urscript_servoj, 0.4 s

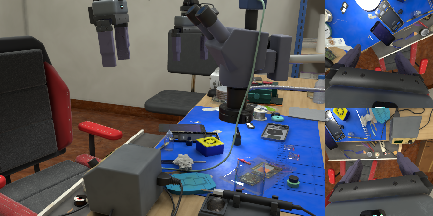R joints 25 90 -42 129 -71 -15 -62, 319 -412 1029, 11 1 -99, 15 -99 1, 94. L joints 90 4 -113 99 -65 -5 -35, 386 -35 984, 3 -5 -100, -64 -77 2, 94. Torso joints 550. Base. Camera 688 -1152 1160, -32 90 -29, 94 34 2
servoj([0.4398, 1.5696, -0.7399, 2.2576, -1.2392, -0.2536, -1.0801]) # right
rq_move(0) # right
servoj([1.5703, 0.0669, -1.9686, 1.7245, -1.1342, -0.0923, -0.6184]) # left
rq_move(0) # left
set_torso([0.550])
set_base([0.000, 0.000, 0.0000])

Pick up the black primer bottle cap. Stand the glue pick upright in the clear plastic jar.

servoj([0.4414, 1.5718, -0.7385, 2.2537, -1.2397, -0.2506, -1.0843]) # right
servoj([1.5704, 0.0629, -1.9673, 1.7183, -1.1335, -0.0905, -0.6202]) # left
set_base([0.005, -0.001, -0.0245])
